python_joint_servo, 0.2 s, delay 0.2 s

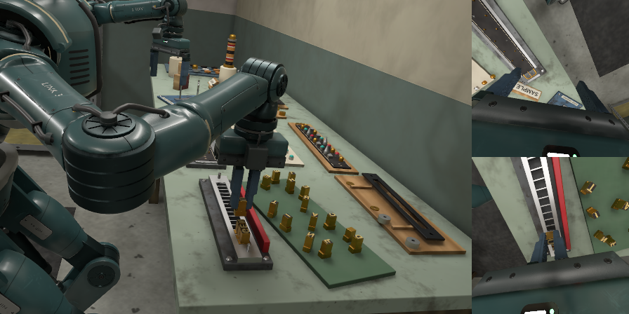R joints 75 60 -68 111 -93 101 -41, 421 -278 875, -1 0 -100, 100 1 -1, 13. L joints 94 89 -78 121 -82 104 -103, 329 399 934, -1 0 -100, -70 71 0, 110. Torso joints 289. Base. Camera 237 -886 1201, 24 90 -36, 97 -20 14
right.servo_j([1.314, 1.051, -1.192, 1.945, -1.630, 1.770, -0.712])
right.gripper.move(0.013)
left.servo_j([1.640, 1.557, -1.368, 2.104, -1.423, 1.809, -1.800])
left.gripper.move(0.110)
torso.move(0.289)
base.move(0.000, 0.000, 0.000)

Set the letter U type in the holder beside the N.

right.servo_j([1.300, 1.048, -1.200, 1.944, -1.644, 1.754, -0.714])
right.gripper.move(0.008)
